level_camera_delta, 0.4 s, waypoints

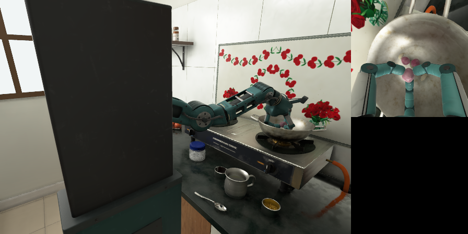R 475 283 747, 47 87 17, -70 48 -53, 19, tips 0 -19 135, 14 8 135, -16 9 136. Base. Camera 503, 0 30 95, 100 0 0

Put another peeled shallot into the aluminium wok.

R506520502500500499485t500504498i500497499m505494496 B500500500
